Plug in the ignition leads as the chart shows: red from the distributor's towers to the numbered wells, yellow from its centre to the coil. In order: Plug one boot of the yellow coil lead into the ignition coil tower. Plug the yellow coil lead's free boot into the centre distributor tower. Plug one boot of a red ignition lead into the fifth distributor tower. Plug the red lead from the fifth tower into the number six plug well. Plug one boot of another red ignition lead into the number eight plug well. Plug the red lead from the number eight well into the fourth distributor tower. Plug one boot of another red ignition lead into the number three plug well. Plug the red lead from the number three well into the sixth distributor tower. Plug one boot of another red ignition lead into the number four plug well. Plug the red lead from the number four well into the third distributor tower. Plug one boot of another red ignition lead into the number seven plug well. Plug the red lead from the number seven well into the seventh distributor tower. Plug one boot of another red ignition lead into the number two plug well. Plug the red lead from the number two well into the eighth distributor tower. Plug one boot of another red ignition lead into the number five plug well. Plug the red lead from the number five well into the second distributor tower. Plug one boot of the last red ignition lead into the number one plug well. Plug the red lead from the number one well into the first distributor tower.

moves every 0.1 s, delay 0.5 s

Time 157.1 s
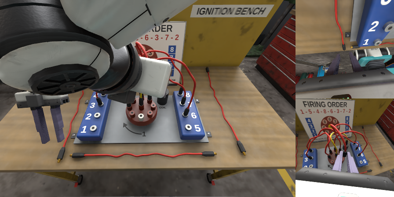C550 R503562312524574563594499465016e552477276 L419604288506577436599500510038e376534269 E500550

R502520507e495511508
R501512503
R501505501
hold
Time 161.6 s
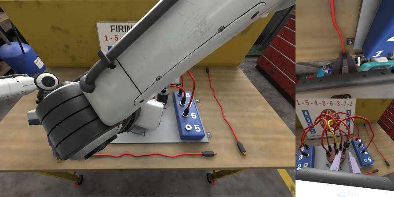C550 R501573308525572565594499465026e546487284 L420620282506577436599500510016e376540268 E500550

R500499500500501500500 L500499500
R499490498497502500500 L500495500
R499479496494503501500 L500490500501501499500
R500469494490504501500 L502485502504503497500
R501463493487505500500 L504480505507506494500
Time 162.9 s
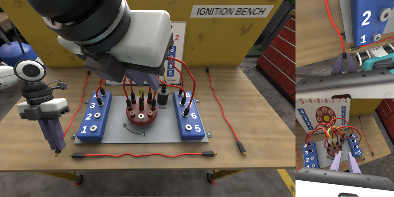C550 R504547302527588538591490460026e563479279 L423608286509588453598484489016e370535259 E500550

R557517493481495505500 L510486511522519483500
R556518494478496504505 L509486511522519483500
R554521494476496504500 L509487513522519483500
R552526496476496504510 L510487516522519483500
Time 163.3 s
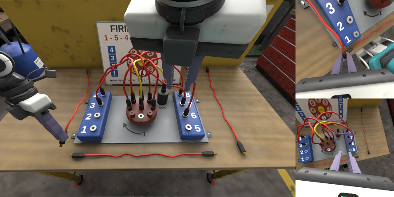C550 R525549298515595527596493471026e594488277 L428601292523595479584470455016e365534245 E500550

R549532498478497503500e522532488 L514489523522519484500
R546537499479497503500e515526491 L517492529521518485500
R544541501480496503500 L520497532519516486500
R543543501481496502500 L522502530516513489500
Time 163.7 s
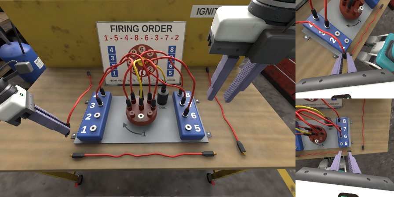C550 R546556295505600503598495480026e613502272 L432596296541591499562471427016e363534234 E500550

R541544501482497502500 L521508522511508493500
R537544501484498502500e498517507 L519511512506504496500
R530542499487498501500e495509509 L513510506503502498500
R522539499491498501500e494509510 L508507502
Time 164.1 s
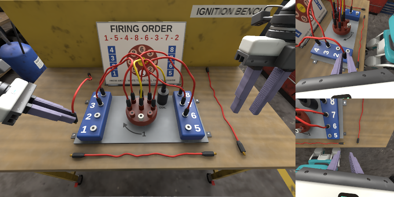C550 R567569294499595469599497486036e624517266 L438591306564576511533486406016e363535231 E500550

R514532499495498500500
R507525498498499500500
R503516498 L500500500
R501509499500500499500
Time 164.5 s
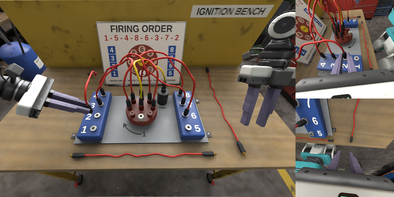C550 R585588294495583444600500491036e625527266 L447594315574566513518499402016e364536240 E500550

L500500500
hold
R500500500
hold
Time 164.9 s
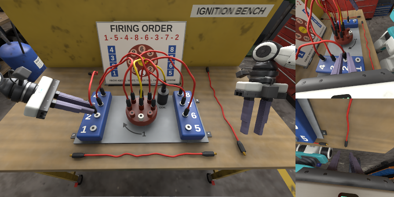C550 R592602293495576436600501494036e624530270 L449595316575565513518500402016e364537241 E500550

hold
hold
hold
hold
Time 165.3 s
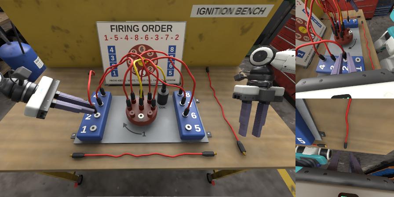C550 R592604293496576436600500494036e624531270 L449595316575565513517500402016e364537242 E500550

hold
hold
hold
hold
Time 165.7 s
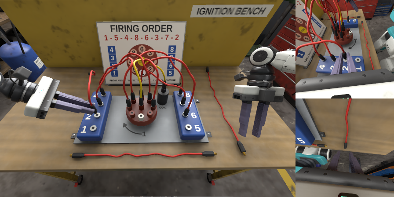C550 R592604293496577436600500494036e624531270 L449595316575565513517500402016e364537242 E500550

hold
hold
hold
hold
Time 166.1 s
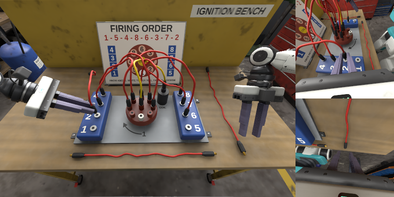C550 R592604293496577436600500494036e624531270 L449595316574565513517500402016e364537242 E500550

L500501500
L500503500500499499500
L500505500
L499505500
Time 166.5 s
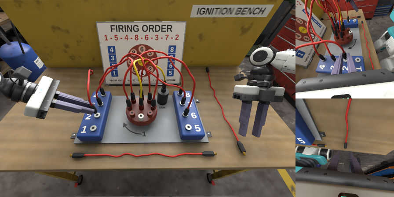C550 R592604293496577436600500494036e624531270 L449595316575565513518500402016e364537242 E500550

L500505500
L500506500
L500506500
L499505500e500498503
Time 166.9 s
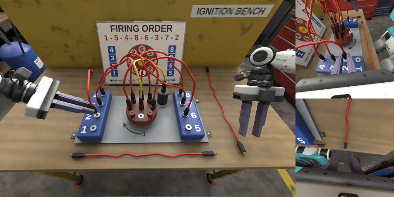C550 R592604293496577436600500494036e624531270 L449596316575565514518500402016e364537241 E500550

L499506500e500497502
L499508500
L499509500
L499509500
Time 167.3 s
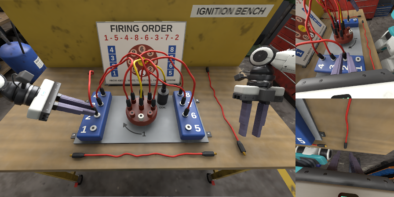C550 R592604293496577436600500494036e624531270 L449598316575565514518500402016e364537242 E500550

L498511500
L498513500500500502500
L498514500
L498513500
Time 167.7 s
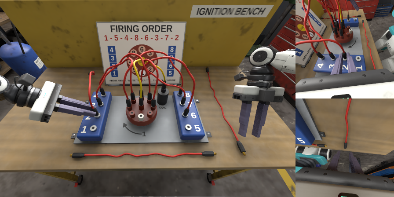C550 R592604293496577436600500494036e623531270 L449600316576564514518500402016e364537242 E500550

L497516500
L499501501500500501500
L499501501499500502500
hold
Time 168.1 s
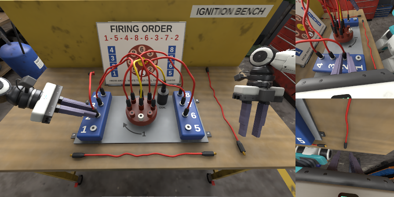C550 R592604293496577436600500494036e623531270 L449601316576563514518500402016e364537243 E500550

hold
hold
hold
hold
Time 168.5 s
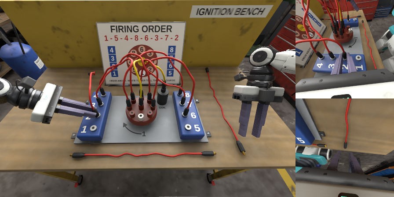C550 R592604293496577436600500494036e623531270 L448601316577563514518500402016e364537243 E500550

L500500500500500500500
hold
hold
hold
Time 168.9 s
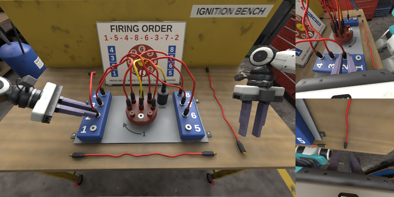C550 R592604293496577436600500494036e623531270 L449601316576564514518500402016e365537243 E500550

L500500500500500500511
hold
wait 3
L496498499500500501500
L490494499500500502500
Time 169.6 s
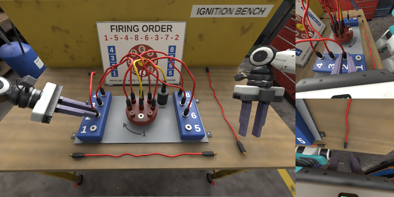C550 R592604293496577436600500494036e624531270 L449601316576563514518500402027e365537243 E500550

L483488501501500503500
L476484505502502504500
L470482514504504508500
L466482525506506512500
L465485537508509517500
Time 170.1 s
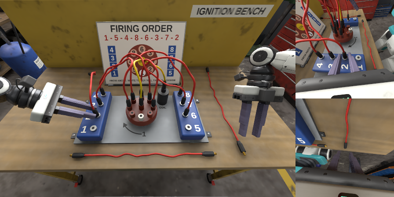C550 R592604292496577436600500494036e624531270 L447601316575564514518500402027e364537241 E500550

L464488546509511521500
L463489551510511523500e515487542
L462489553511512523500e517486539
L462489554512512524500e520485539
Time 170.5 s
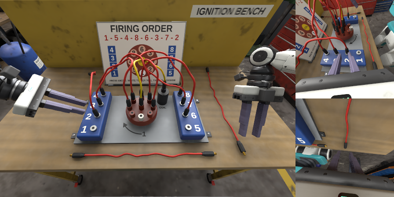C550 R592604293496577436600500494036e624531270 L438595319571569514515505401027e364536240 E500550

L464491555512512525506e522487536
L473495556513512526500e525487537
L485500557513513526510e528489535
L499506559513513525500
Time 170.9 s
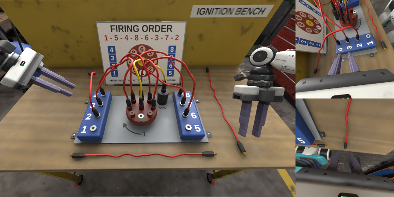C550 R592604293496577436600500494036e624531270 L420588340548586516493521403027e370531259 E500550

L510513558513512525500
L515520551511510522500
L515523543509509518500
L510526529507506512500
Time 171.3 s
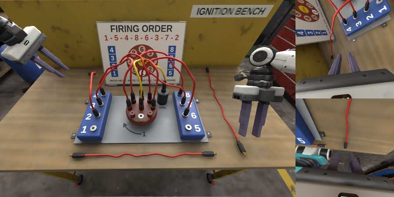C550 R592604293496577436600500494036e624531270 L407585364519595525466531411037e382525275 E500550

L506526518505504507500
L502522509
L501515504
L500508501
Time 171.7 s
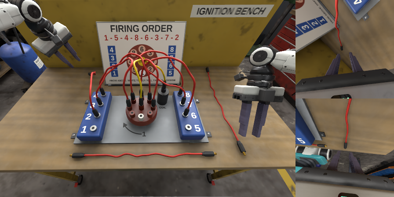C550 R592604292496577436600500494036e623531270 L410589384496592538444529423037e393526286 E500550

hold
hold
hold
L500504501
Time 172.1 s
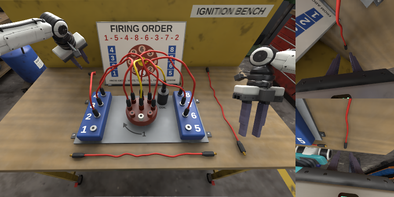C550 R592604293496577436600500494036e624531270 L413599393487589544435526428037e401531292 E500550

L500510503500499500500e506502504
L499519505500499499500e508506505
L499525507500499499500
L498528507500499499500
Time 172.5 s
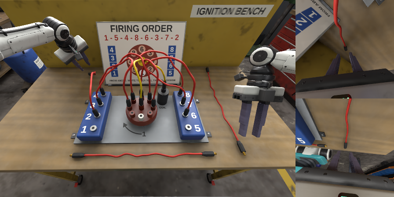C550 R592604293496577436600500494036e624531270 L413601393487589545435527429037e401532292 E500550

L499526507500499499500
L500520505500499499500
L500513504
L499506502
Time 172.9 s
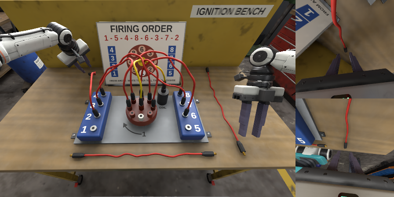C550 R592604293496577436600500494036e624531270 L412609395487589544437527428037e404535294 E500550

hold
L500500500
L500500500500500500463
hold
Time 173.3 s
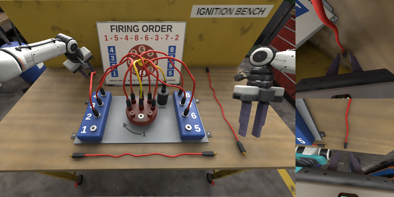C550 R592604292496577436600500494036e624531270 L412618397488589544438528427037e408541295 E500550

hold
hold
hold
hold
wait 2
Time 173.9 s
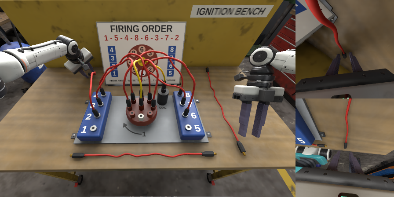C550 R592604293496577436600500494036e624531270 L412618398488589544438528427037e409542296 E500550

L500495500
L501489499500499500500
L501480494500497498500
L502474486501495497500
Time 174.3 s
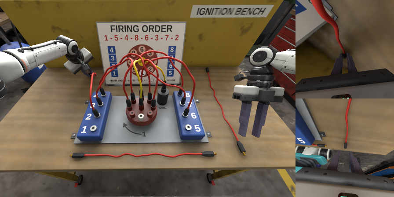C550 R592604293496577436600500494036e624531270 L412619398488589544438528427017e409542296 E500550

L504469474503491495500
L506467464504487492500e459475473
L507467455504484490500e460475468
L508469450504482490500
L508470448505481489500
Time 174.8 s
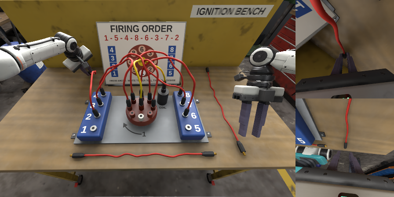C550 R592604292496576436600500494036e623531270 L412612396488589544441529425017e403537293 E500550

L507469449505481489500
L507469449505481489500
L507468449505481489500
L507469449504480489500
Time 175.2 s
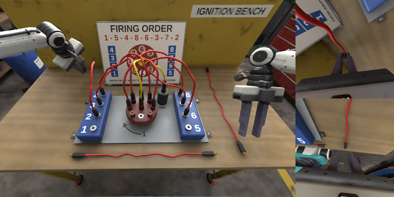C550 R592604292496576436600500494036e624531270 L415598379489587548461541417017e386527280 E500550

L507469449504480489500e488492474
L507469450503480490500
L507469451502480490500
L509471455500478489500
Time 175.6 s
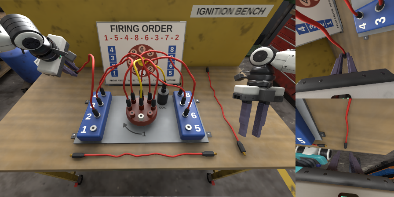C550 R592604293496576436600500493036e624531270 L418584357489584553493553415017e374525264 E500550

L512473459498476488500
L515475463497474488500
L517477466496472488500
L519478467497471489500e517472518
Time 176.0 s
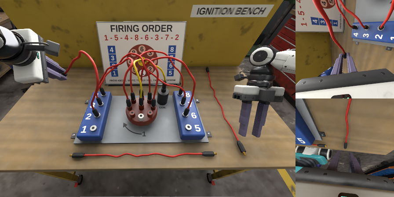C550 R592604293496576436600500493036e624531270 L421572338486582555522557421017e370522256 E500550

L519478467498470490500e519468515
L519478467500470491500e521462508
L519478467501470493500e523454499
L520479467502470494500e527449493
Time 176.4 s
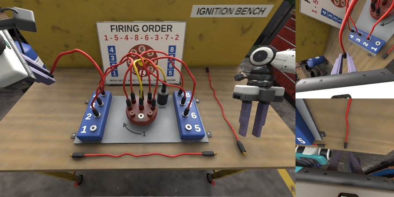C550 R592604293496576436600500494036e624531270 L425560319482585550558550435017e371518255 E500550

L523480470503471495500e531453495
L530484481502473496500e540460506
L538489492500476498500e549465515
L548494505501480498500
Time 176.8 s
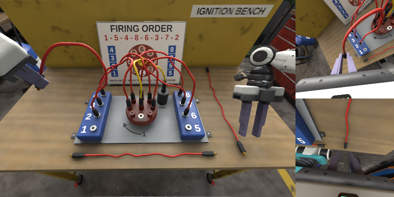C550 R592604293496576436600500494036e624531270 L433550305475588540586538468017e378504260 E500550

L555497514504484498500
L559499517508487497500
L561499518512490496500
L562499518515491496500e561488502
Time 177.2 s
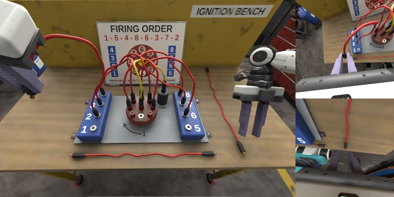C550 R592604293496577436600500494036e624531270 L445542293465589529594533513017e398481262 E500550

L562499519516492495500e561491497
L560501518516493495500e556499500
L556504517517494495500e550510510
L545513515515497495500e540514511
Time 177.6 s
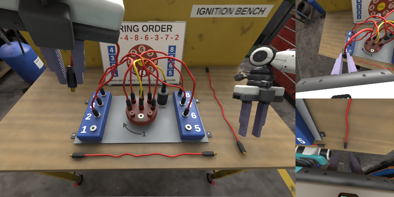C550 R592604292496577436600500494036e624531270 L466540297460588526589530536017e419474268 E500550

L532523513512499496500
L516535510508499497500
L504544508
L498550508501501499500
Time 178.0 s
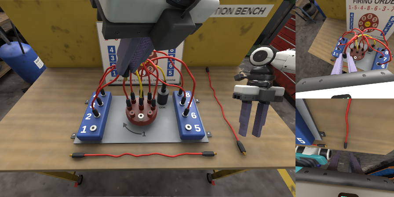C550 R592604293496577436600500494036e623531270 L492540305460583539583515553017e445471269 E500550

L496551508e504526525
L495551507e502534530
L495550506e501539530
L497544505e503532522
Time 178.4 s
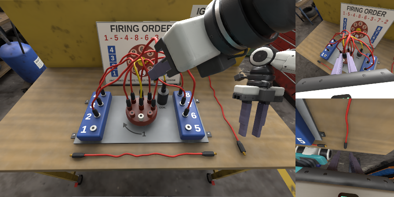C550 R592604293496577436600500494036e623531270 L506553310462576552581501559017e461478274 E500550

L497536504
L498524502
L499514501
L500507500
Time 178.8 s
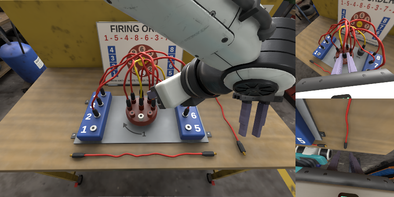C550 R592604293496577436600500494036e624531270 L505572313462576552581500558017e463487283 E500550

hold
hold
hold
L500500500
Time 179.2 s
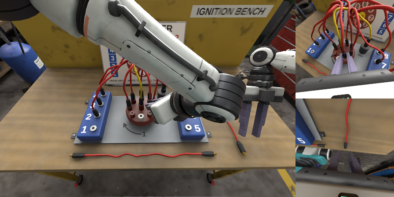C550 R592604293496577436600500494036e624531270 L503589315463576553582500558017e465499289 E500550

L500502500501500501500e500505502
L500504500e500509504
L500505500e499511506
L500505500e498508505
L500505500
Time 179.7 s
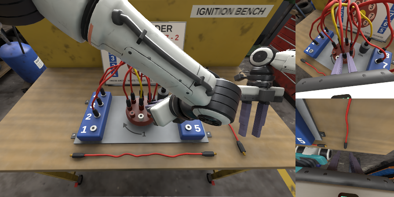C550 R592604293496577436600500494036e624531270 L503590315463576553582500558017e465499290 E500550

L500506500
L500506499
L500506499
L500507500
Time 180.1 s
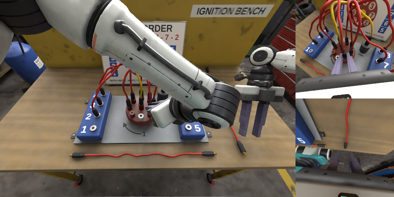C550 R592604293496577436600500494036e624531270 L503592315462576553582500558017e465503292 E500550

L500508499
L500509499
L500510499
L501512499e498510505
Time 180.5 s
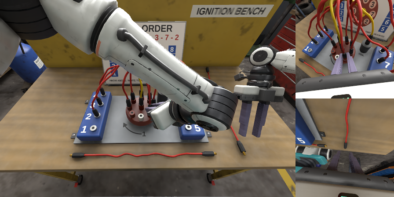C550 R592604293496577436600500494036e624531270 L503593315462575554581500558017e466504292 E500550

L501512499e498513506
L501512499e496514507
L501515499e496513506
L500501501499500500500e498498500
